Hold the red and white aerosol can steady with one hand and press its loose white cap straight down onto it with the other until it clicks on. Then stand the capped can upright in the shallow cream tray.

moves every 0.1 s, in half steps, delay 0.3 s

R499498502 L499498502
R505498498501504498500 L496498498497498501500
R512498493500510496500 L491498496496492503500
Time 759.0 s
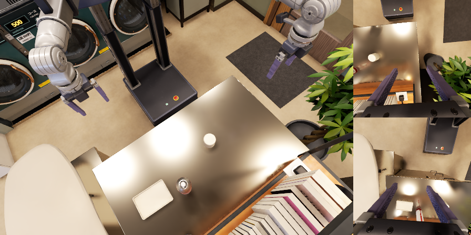C567 R418652327500600500582500557080e415589352 L580652356500600500582500557080e566589377

R525498481502520490500 L479498488490482507500
R539496469504532482500 L465496479485472513500
R555492453508546473500 L452492471480462519500
R567488441513558468500 L440488463477452525500
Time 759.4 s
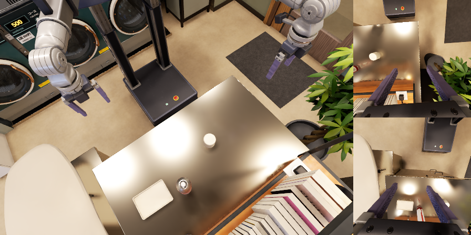C567 R420652326502600500585498553080e416589351 L579652355499600498580502560080e566589377

R573482433518564466500 L433482460477444531500
R577476430521566464500 L429474458477442535500
R575468429527566462500 L430468461477442540500
R573462428530564463500 L434462462480442542500
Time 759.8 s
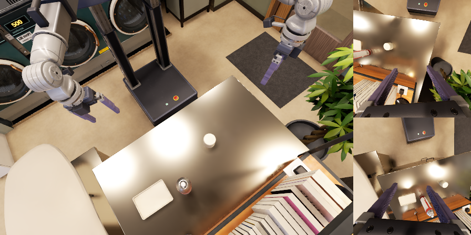C567 R431651316521598503595479521080e416589341 L569650349488598483558521578080e563589380

R569458428537562464500 L437458464483442545500
R567452428538560465500 L439452465485444550500
R563448426543558465500 L442446468486446553500
R559442426545554466500 L445442472488448554500
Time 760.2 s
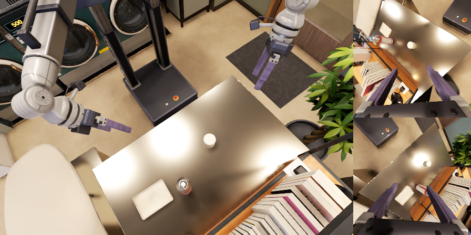C567 R446645301547588506586456472080e415589324 L555644341473588461513543589080e558589385

R554438426549552466500 L447438475491450558500
R551432424554548466500 L451434477493452563500
R545430424555544466500 L457432480494454564500
R538428423557540467500 L459432483496456565500
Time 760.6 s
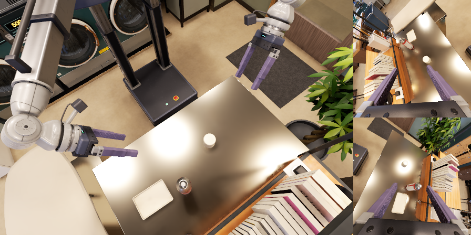C567 R458635285569572507555455429080e414589308 L543634334462572442463546581080e554589391

R530430430554534470500 L466436488498464561500
R523438442546526473500 L475442493499470555500
R517452459533518480500 L485454495498478541500
R512466475522512486500 L489468499499486526500
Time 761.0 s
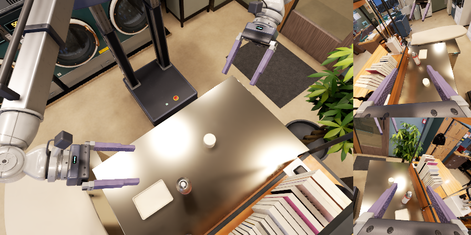C567 R467620268587549508519483403080e412589288 L534620330455550426422518560080e548589397

R506480487512506493500 L495482502498494514500
R502490496
L501496503499500502500
hold
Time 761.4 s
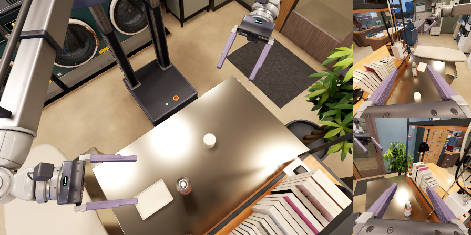C567 R470613261592538508509499400080e411589282 L531614329454540421414501551080e546589399

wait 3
R500496504
L500496504
R502496505
hold
hold
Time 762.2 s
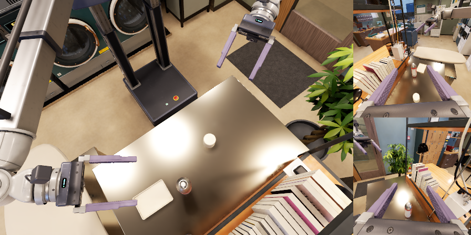C567 R470613261592537508508500400080e411589281 L531614329453539421414500550080e547589400

R499496502
L499498502
R499500502 L499502502
R501508503500500500500e500512500 L501510503e500512500
R501516503e500520500 L501518503e500520500
R501524503e499528502 L501526503e500528500
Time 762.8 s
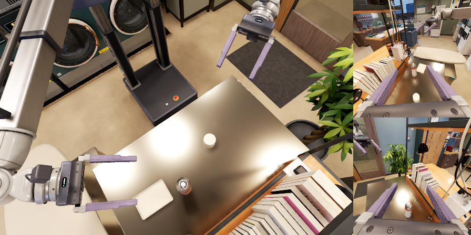C567 R470613261592537508508500400080e411589281 L531614329453539421414500550080e547589400

R501532503e499536502 L499532502e500536500
R501540503e500542500 L499540502e500542500
R501548503e502546501 L501548503e500546500
R499554502e502548501 L501554503e498548499
